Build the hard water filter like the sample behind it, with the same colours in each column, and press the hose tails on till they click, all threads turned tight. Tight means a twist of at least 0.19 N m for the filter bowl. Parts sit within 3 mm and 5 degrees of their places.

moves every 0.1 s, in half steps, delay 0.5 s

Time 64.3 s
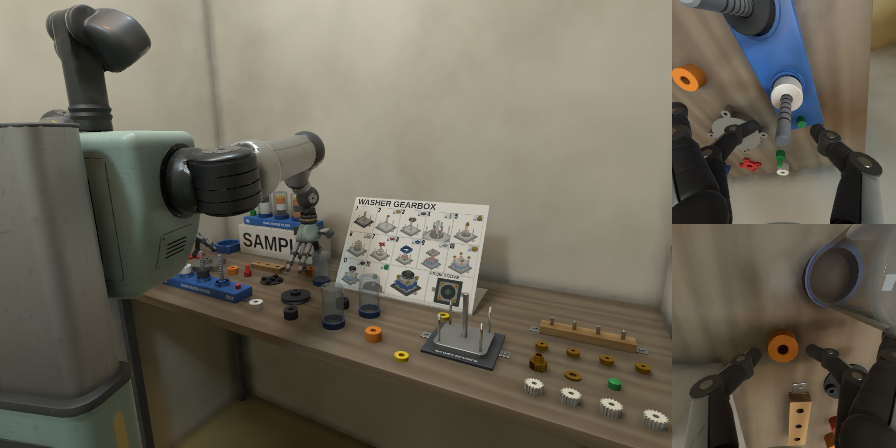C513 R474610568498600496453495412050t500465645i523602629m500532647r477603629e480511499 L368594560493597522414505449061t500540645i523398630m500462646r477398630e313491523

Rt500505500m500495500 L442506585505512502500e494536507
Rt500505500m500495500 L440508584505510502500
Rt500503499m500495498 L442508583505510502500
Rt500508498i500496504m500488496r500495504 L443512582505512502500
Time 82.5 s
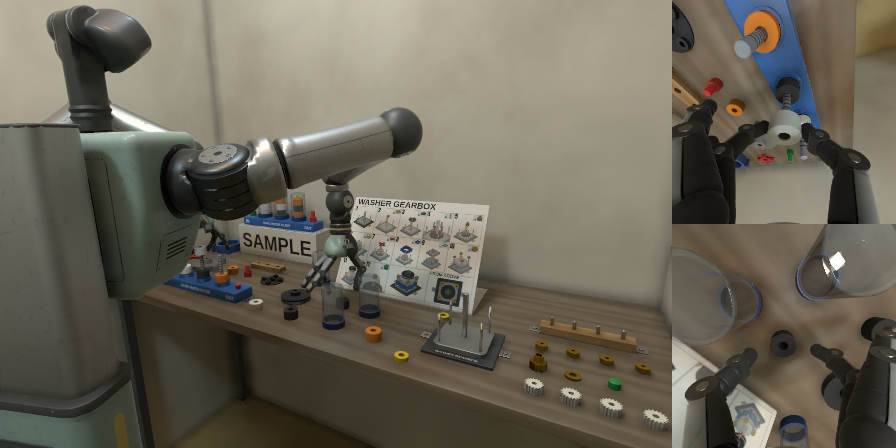C513 R500602500499599487404495471062t500459645i523601631m500538647r477602629e529501449 L391585542487595529415505448032t500527645i523420644m500477647r477414642e338480521

L497504497
hold
Lm500509497
hold
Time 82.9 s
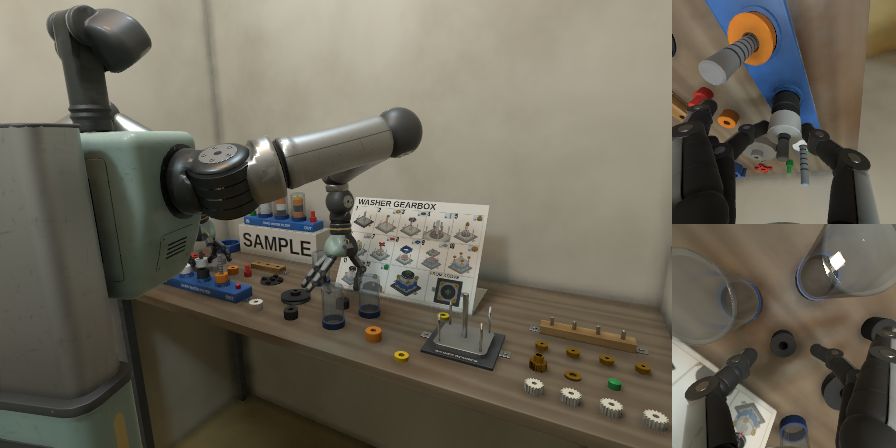C513 R500602500499599487404495471062t500459645i523601631m500538647r477602629e529501449 L391595541487595529415505447032t500527645i523420644m500477647r477414642e341485523

hold
Li500501501
L497500499500498500500t500498499i500501500m500504499r500498499
Lt500501500i500500499m500500501r500499500
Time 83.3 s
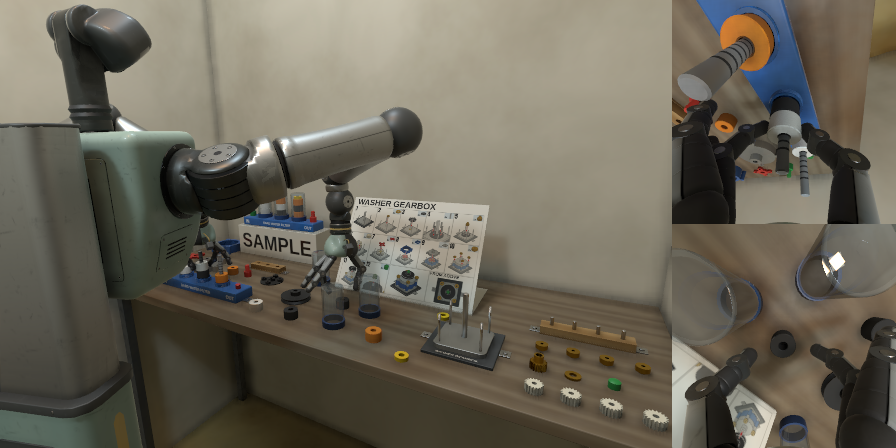C513 R500602500499599487404495471062t500459645i523601631m500538647r477602629e529501449 L391596541487595529415505448032t500527645i523420644m500477647r477414642e341486524

Li500499500m500499500
Lt500501500i500499500
Lt500501500m500499499r500501500
Lt500503500i500498499m500497500r500499499
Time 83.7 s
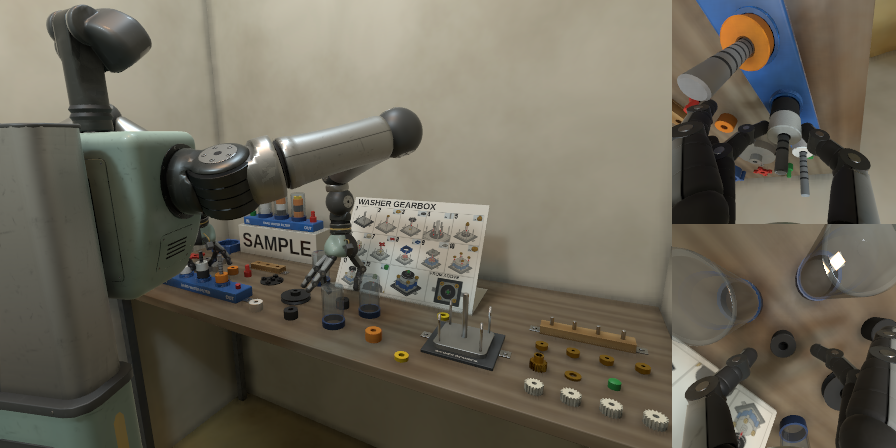C513 R500602500499599487404495471062t500459645i523601631m500538647r477602629e529501449 L391597541487595529415505448032t500527645i523420644m500477646r477414642e341486524

Lt500506500i500493496m500492500r500495497
Lt500509500i500487492m500490500r500490493
Li500485490r500488492
Li500486491r500491492
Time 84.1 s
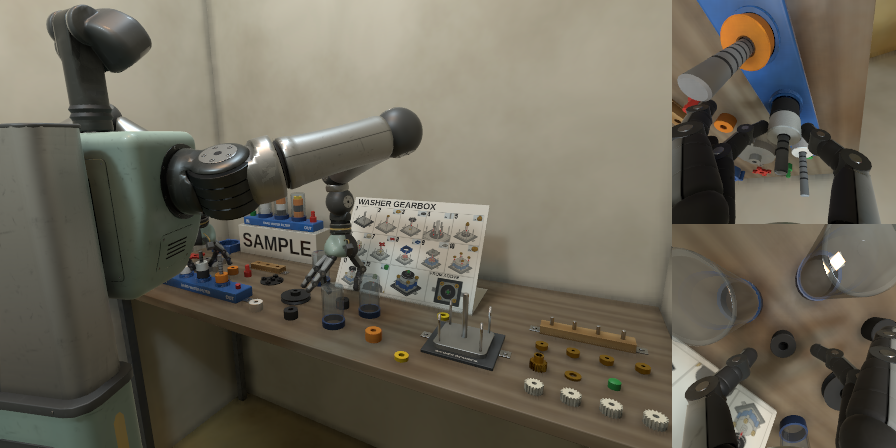C513 R500602500499599487404495471062t500459645i523601631m500538647r477602629e529501449 L391597541487595529415504447036t500528645i523419644m500475647r477414642e341487524

L497496499t500501500i500490493m500499500
L497476499t500503500m500497500r500493494
L499452498t500504500i500498498m500496500
L501428502499496498500i500499499r500494495
